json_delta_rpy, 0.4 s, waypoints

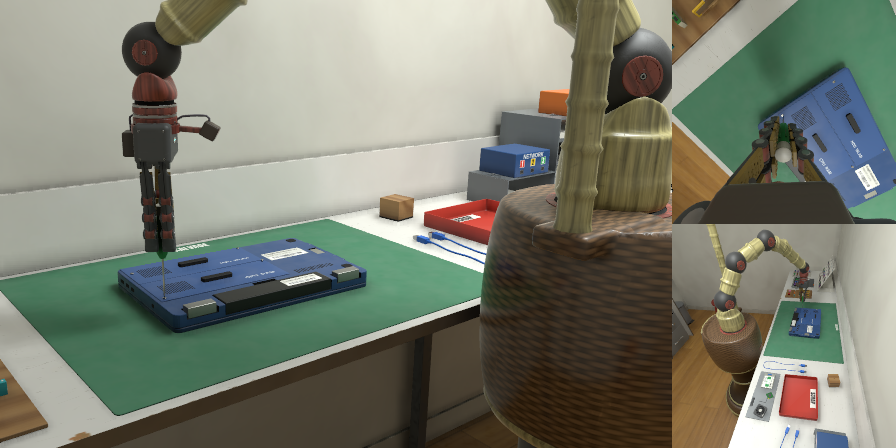R 469 517 132, 1 -1 -100, 83 -56 1, 13. Base. Camera -498 965 448, 74 -61 -27, -63 -78 2

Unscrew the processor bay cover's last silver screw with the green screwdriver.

{"arm": {"position": {"x": -5.6, "y": -0.6, "z": -12.0}, "rotation": {"roll": 0.6, "pitch": 0.6, "yaw": 53.8}, "grip": 0.00}, "base": {"forward": 0.5, "left": 0.3, "turn_left": 0.0}}
